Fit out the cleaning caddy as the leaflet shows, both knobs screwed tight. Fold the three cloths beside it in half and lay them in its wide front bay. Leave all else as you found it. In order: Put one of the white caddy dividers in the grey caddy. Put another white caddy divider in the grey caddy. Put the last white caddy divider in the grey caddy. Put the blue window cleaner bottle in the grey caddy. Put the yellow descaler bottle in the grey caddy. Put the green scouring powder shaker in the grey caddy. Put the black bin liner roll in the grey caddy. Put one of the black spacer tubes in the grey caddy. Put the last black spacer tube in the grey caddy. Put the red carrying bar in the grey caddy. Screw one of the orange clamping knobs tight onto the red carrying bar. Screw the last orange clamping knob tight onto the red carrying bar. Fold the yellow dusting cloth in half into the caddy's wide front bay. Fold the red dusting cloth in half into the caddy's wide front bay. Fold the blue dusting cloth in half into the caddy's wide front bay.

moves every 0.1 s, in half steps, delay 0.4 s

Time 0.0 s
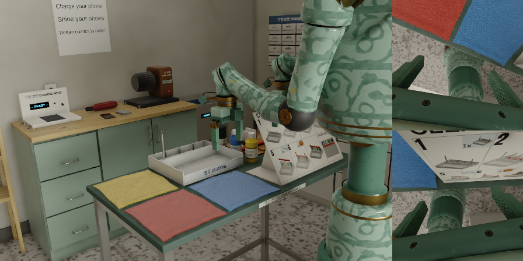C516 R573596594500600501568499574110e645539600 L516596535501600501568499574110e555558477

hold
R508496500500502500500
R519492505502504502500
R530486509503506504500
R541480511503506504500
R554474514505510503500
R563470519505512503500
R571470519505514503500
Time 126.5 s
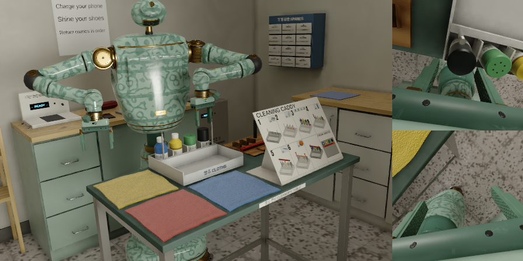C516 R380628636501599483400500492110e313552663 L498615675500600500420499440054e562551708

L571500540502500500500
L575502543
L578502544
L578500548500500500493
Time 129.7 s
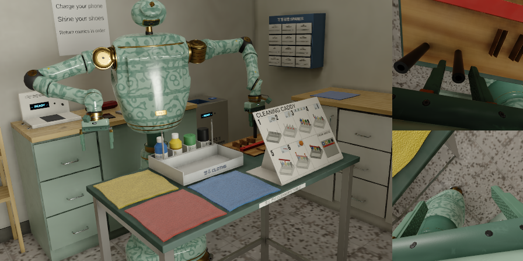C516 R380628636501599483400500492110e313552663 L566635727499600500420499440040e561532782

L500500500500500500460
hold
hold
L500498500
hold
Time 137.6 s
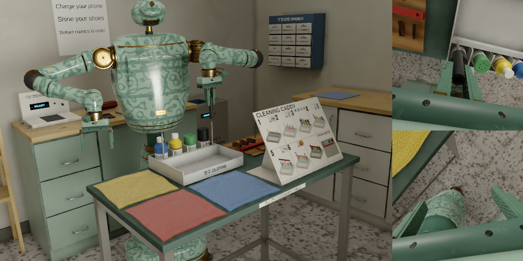C516 R380628636501599483400500492110e313552663 L506591666500600500420500440017e563545709

L500510500
L500512500
L500512500
L500512500
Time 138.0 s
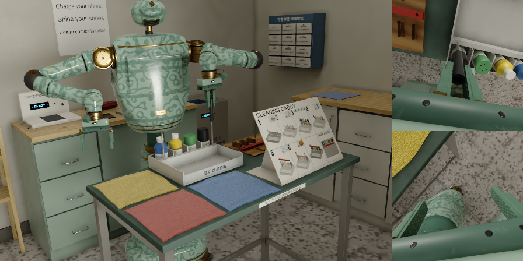C516 R380628636501599483400500492110e313552663 L506593666500600500420500440017e563546710

L500500500
hold
hold
hold
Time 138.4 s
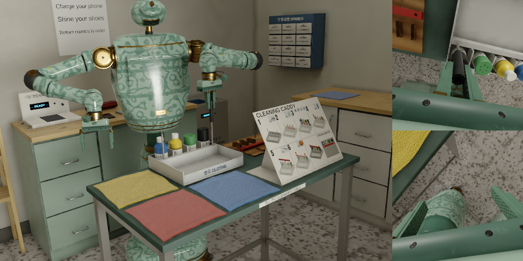C516 R380628636501598483400500492110e313552663 L506595666500600500420500440017e563547710

hold
hold
hold
L500502502
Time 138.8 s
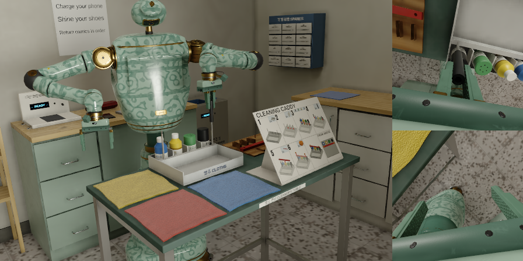C516 R380628636501599483400500492110e313552663 L506595666500600500420500440017e563547710

hold
L500504502
hold
hold
hold
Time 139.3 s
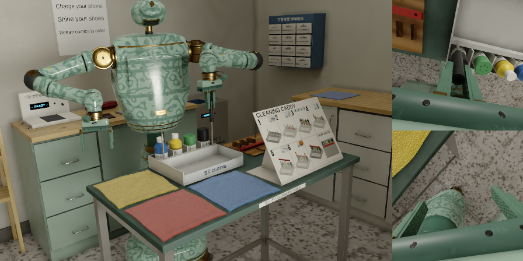C516 R380628636501599483400500492110e313552663 L506595666500600500420500440017e563547710

hold
L500506502
L502504502
hold
L502504500
L500504498
L498506498
L498504500
L498504502
L496504503
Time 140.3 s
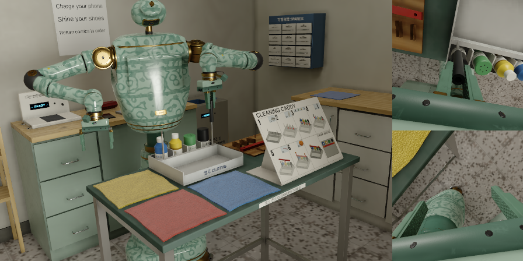C516 R380628636501599483400500492110e313552663 L506595666500600500420500440017e563547710

L499504504
hold
hold
L498500500
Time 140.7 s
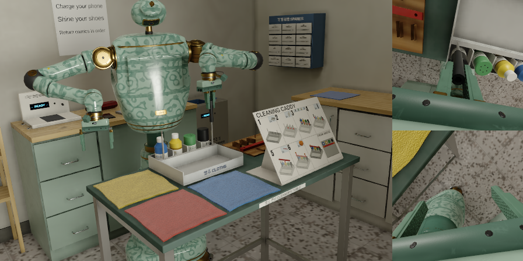C516 R380628636501599483400500492110e313552663 L506595666501600500420501440017e563547709

L498502500
L498504500
L498506500
L500506500500500500500
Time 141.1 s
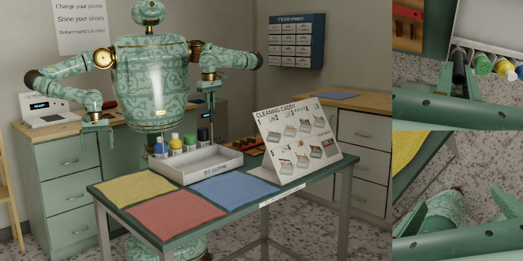C516 R380628636501599483400500492110e313552663 L506595666500600500420500440017e563548710

L500504500
L500504500
L500504500
L500504500
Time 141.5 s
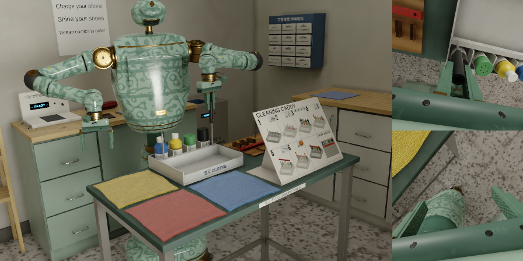C516 R380628636501599483400500492110e313552663 L506596666501600500420501440017e563548710

L500504502
L500504502
L500504502
L500506500
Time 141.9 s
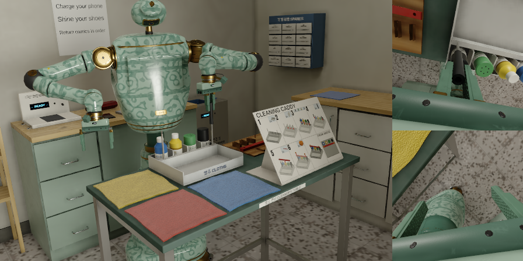C516 R380628636501599483400500492110e313552663 L506597666501600500420501440017e563549710

L500506500
L500504500
L500504500
L500504500
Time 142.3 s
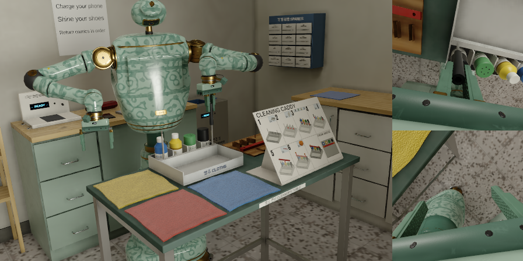C516 R380628636501599483400500492110e313552663 L506598666501600500420500440017e563549710

L500504500
L498504502
L498506502
L500506502
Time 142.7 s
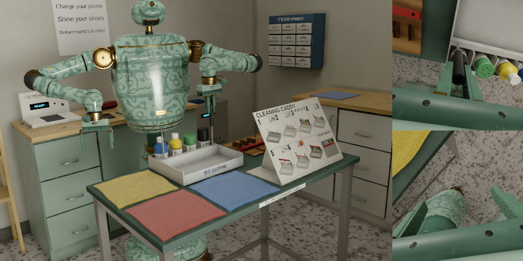C516 R380628636501599483400500492110e313552663 L506600666501600500420500440017e563550710

L500504500
L500504500
L500504500
L500504500
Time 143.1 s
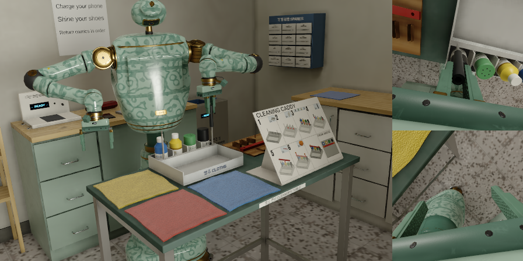C516 R380628636501599483400500492110e313552663 L506601666501600500420500440017e563551710

L500504500
L500506502
L500506502
L500504502
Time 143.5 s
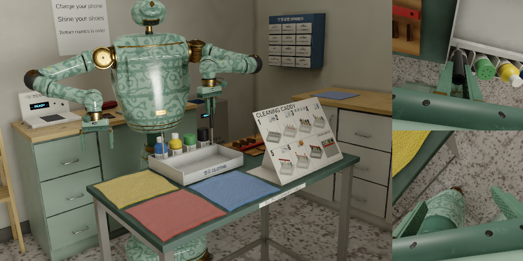C516 R380628636501599483400500492110e313552663 L506602666500600500420500440017e563552711

L500504500
L500504500
L498506500
hold
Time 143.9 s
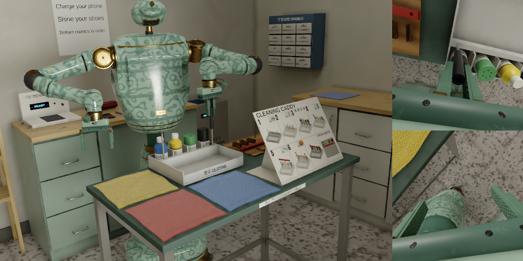C516 R380628636501599483400500492110e313552663 L506603666500600500420500440017e562553711

L500504502
L500504500
L500506500
L500504500
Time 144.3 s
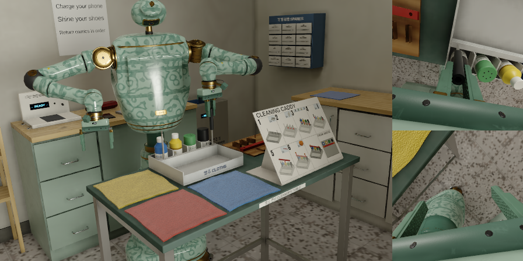C516 R380628636501599483400500492110e313552663 L506604666501600500420500440017e562553711

L500504502
L500504502
L500506500
L500506500
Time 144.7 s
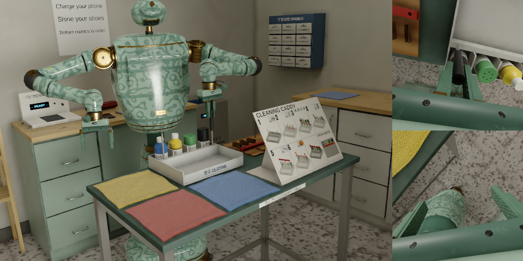C516 R380628636501599483400500492110e313552663 L506605666500600500420500440017e562554711

L500504500
L500504502
L500504502
L500504500
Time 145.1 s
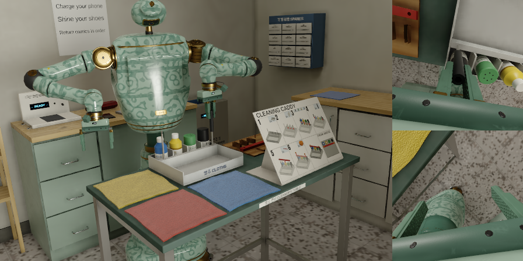C516 R380628636501599483400500492110e313552663 L506607666500600500420500440017e562555711

L500504500
L500506500
L500506500
L498504500
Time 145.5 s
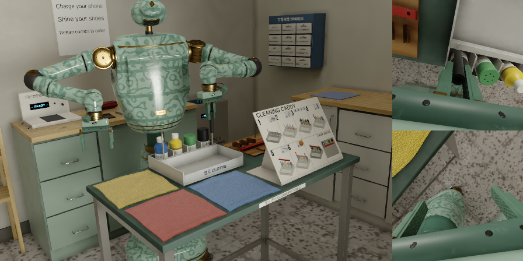C516 R380628636501599483400500492110e313552663 L506608666500600500420500440017e562555712

L498504502
L500504502
L500506500
L500504500
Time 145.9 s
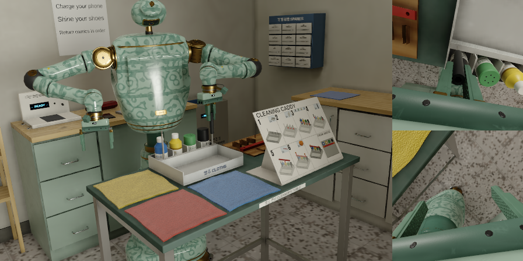C516 R380628636501599483400500492110e313552663 L506609666500600500420500440017e562556712

L500504500
L500504500
L500504500
L498504502
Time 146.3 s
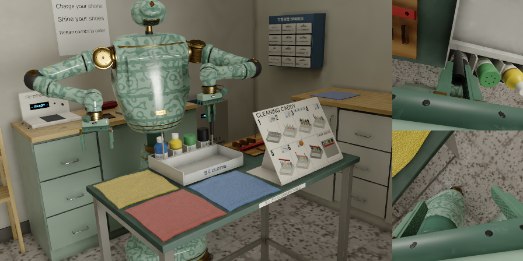C516 R380628636501599483400500492110e313552663 L506610666501600500420500440017e562557712

L498506502
L500506500
L500504500
L500504500
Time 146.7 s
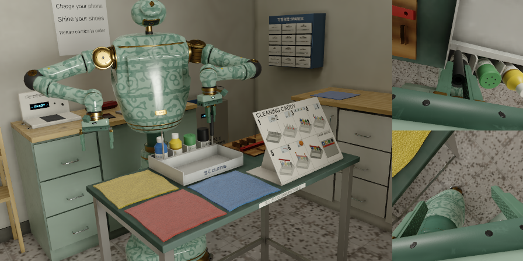C516 R380628636501599483400500492110e313552663 L506611666500600500420500440017e562558712

L500504502
L500504502
L500504500
L500504500
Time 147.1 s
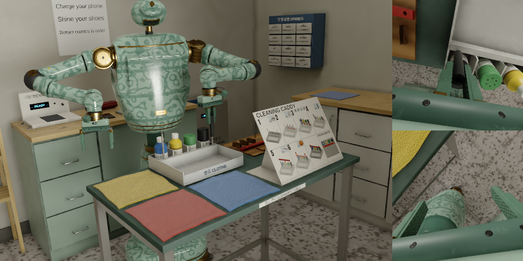C516 R380628636501599483400500492110e313552663 L506612666500600500420500440017e561558712

L500504500
L500506500
hold
L498502502
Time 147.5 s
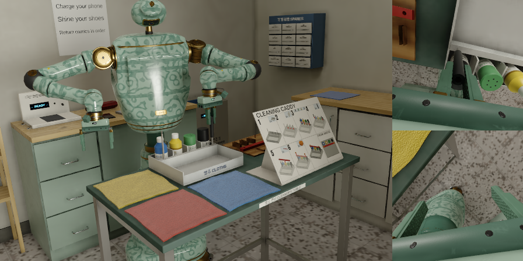C516 R380628636501599483400500492110e313552663 L506613666500600500420500440017e561559713

hold
L500500502500500502500
hold
L500500500
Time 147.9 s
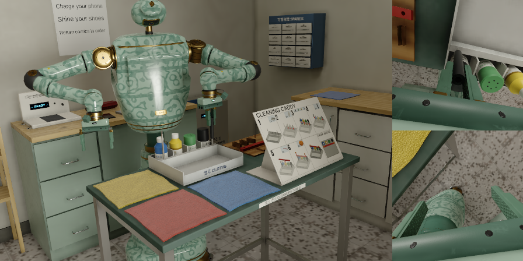C516 R380628636501599483400500492110e313552663 L506615666501600500420500440017e561560713

hold
hold
hold
L500502502
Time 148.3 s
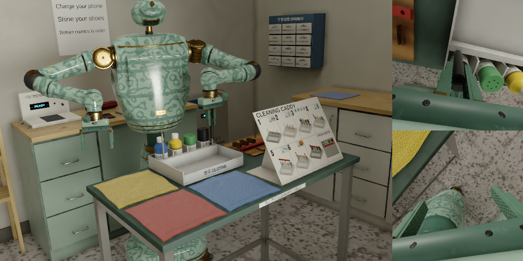C516 R380628636501599483400500492110e313552663 L506615666500600500420500440017e561560713

L500506500
L500510500
L500510500
L500510500
L500510502
L500512502
L500512500
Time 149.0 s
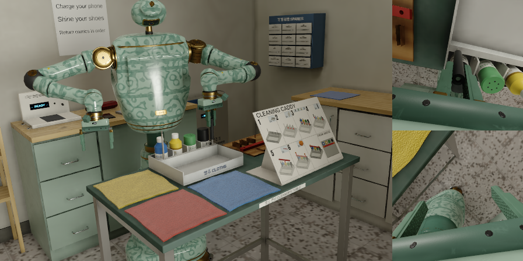C516 R380628636501599483400500492110e313552663 L506616666500600500420500440017e561561713

L498510500
L498510500
L500510500
L500512502
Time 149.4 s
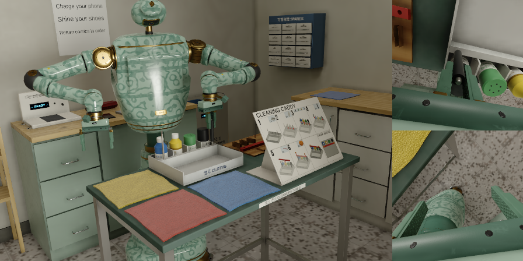C516 R380628636501599483400500492110e313552663 L506619666500600500420500440017e561562714

L500512502
L500510500
L500510500
L500510500
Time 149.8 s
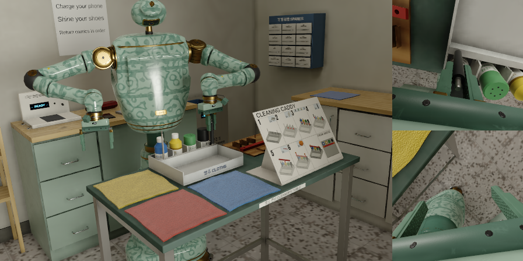C516 R380628636501599483400500492110e313552663 L506621666500600500420500440017e560563714

L500500500
hold
hold
hold
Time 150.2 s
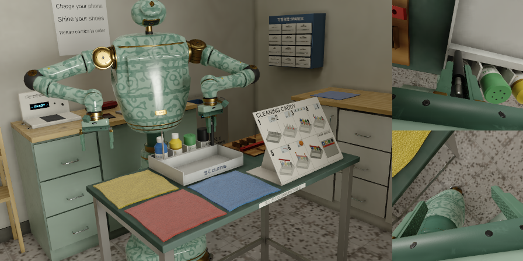C516 R380628636501599483400500492110e313552663 L506623666500600500420500440017e560565715

hold
L500500502
L500500502500500500523
hold
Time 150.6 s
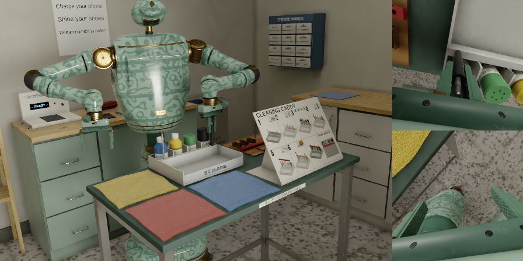C516 R380628636501599483400500492110e313552663 L506623666500600500420500440017e560565714

hold
hold
hold
hold
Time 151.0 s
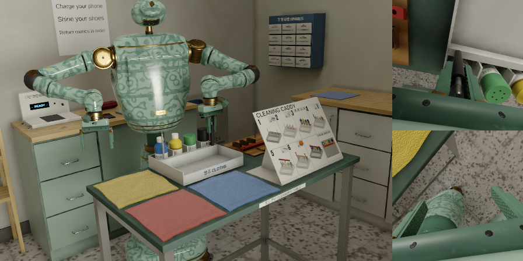C516 R380628636501599483400500492110e313552663 L506623666500600500420500440035e560565715

L498484500
L498468500
L500454500
L500446500
L500444500
L500448500
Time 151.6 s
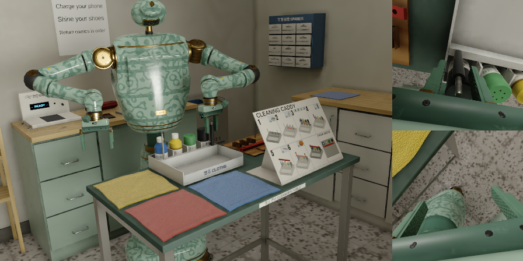C516 R380628636501599483400500492110e313552663 L506622666500600500420500440040e560564714

L500452502
L502460502
L505470505
L510478510
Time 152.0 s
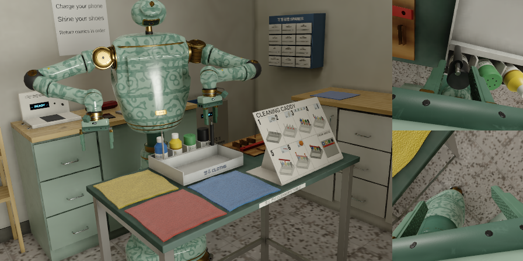C516 R380628636501599483400500492110e313552663 L506612666500600500420500440040e562557712

L515486515
L522492520
L531498527
L541502535502500498500
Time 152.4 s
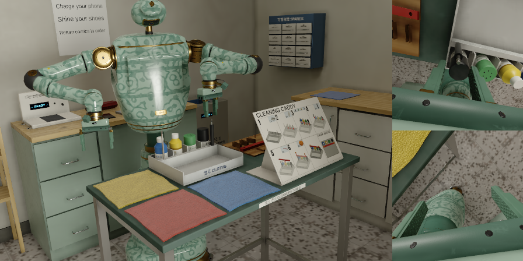C516 R380628636501599483400500492110e313552663 L506603667500600500420500440040e563551712

L551504545
L559504554
L566504559
L568506560
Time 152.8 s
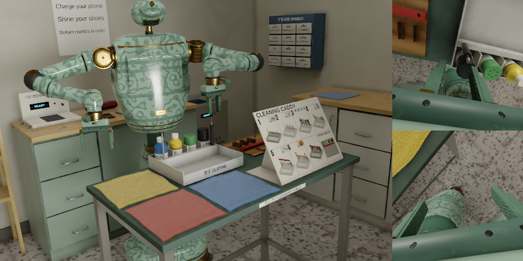C516 R380628636501599483400500492110e313552663 L511601671500600500420500440040e566549718

L569506562
L567508563
L567510563
L565512565
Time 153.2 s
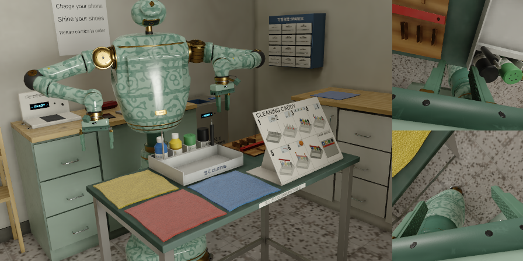C516 R380628636502599483400500492110e313552663 L523602681501600500420500440040e570547736

L563514565
L563516565
L561516566
L562518568
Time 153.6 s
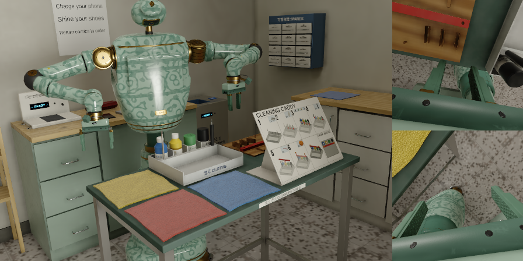C516 R380628636502599483400500492110e313552663 L538604694500600500420500440040e570540758

L562518568
L562518568
L559518566
L557518565502500500500
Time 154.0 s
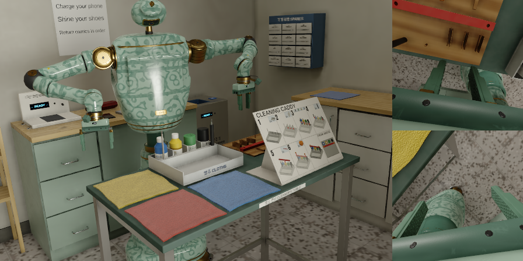C516 R380628636501599483400500492110e313552663 L551607707500600500420500440040e564530775

L552516559e479490526
L546514550
L541512543500500500500
L534512538
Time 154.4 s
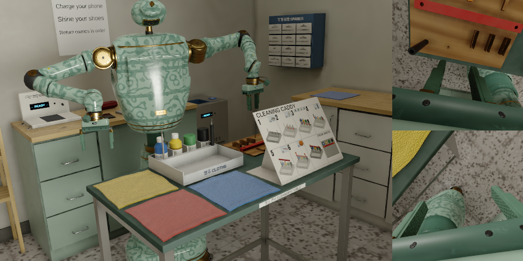C516 R380628636501599483400500492110e313552663 L564611721500600500420500440040e558523785

L528514531
L523516526
L515520517
L510526512
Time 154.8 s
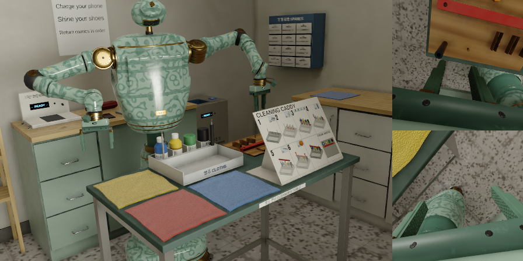C516 R380628636501598483400500492110e313552663 L575615732500600500420500440040e554521790

L508536509
L503542506
L500546500
L500544500
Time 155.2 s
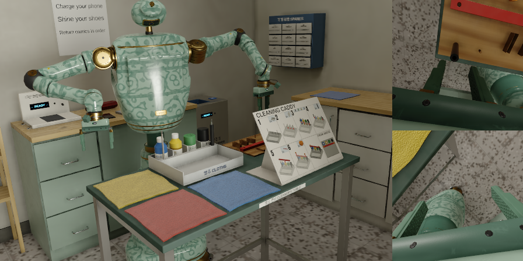C516 R380628636501599483400500492110e313552663 L580618737500600500420500440040e554521790

L500540500e514522485
L500532500
L502522500
L500516500
